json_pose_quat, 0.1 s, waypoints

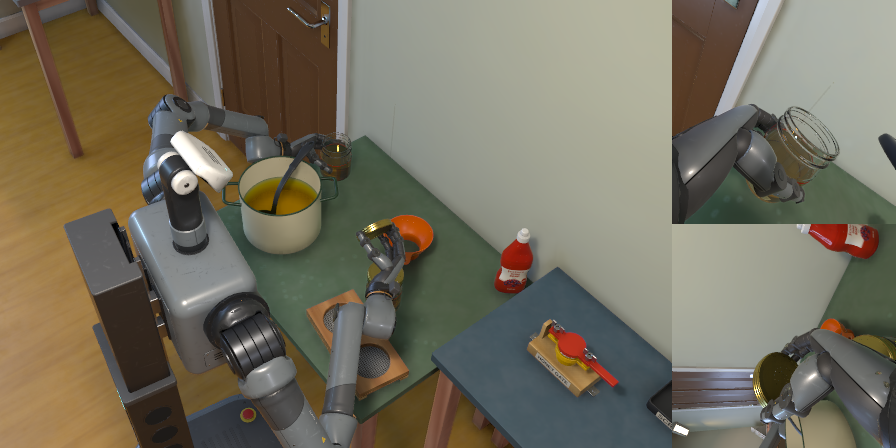R 489 24 256, 1 93 37, 90 15 -40, 82, tips 18 -1 124, 28 96 125, 6 98 125, -17 92 121. L 617 463 72, 62 -70 -36, -74 -67 3, 86, tips 13 3 123, 29 -102 125, 6 -99 125, -17 -98 121. Base. Camera -177 -966 1644, 32 57 -75, 88 -48 1
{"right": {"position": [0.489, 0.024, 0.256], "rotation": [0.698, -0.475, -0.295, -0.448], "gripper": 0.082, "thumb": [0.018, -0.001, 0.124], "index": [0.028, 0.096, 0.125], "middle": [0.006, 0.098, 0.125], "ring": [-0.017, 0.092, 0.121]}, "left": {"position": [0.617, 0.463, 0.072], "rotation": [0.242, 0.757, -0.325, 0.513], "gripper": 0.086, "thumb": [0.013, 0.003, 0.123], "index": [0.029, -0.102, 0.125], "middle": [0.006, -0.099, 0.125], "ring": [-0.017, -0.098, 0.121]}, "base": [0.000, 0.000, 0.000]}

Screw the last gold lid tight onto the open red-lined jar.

{"right": {"position": [0.491, 0.030, 0.277], "rotation": [0.682, -0.506, -0.351, -0.394], "gripper": 0.067, "thumb": [0.022, 0.040, 0.121], "index": [0.026, 0.069, 0.125], "middle": [0.005, 0.080, 0.125], "ring": [-0.017, 0.093, 0.121]}, "left": {"position": [0.628, 0.458, 0.122], "rotation": [0.239, 0.757, -0.324, 0.515], "gripper": 0.072, "thumb": [0.020, -0.046, 0.118], "index": [0.027, -0.078, 0.128], "middle": [0.006, -0.086, 0.125], "ring": [-0.016, -0.091, 0.122]}}
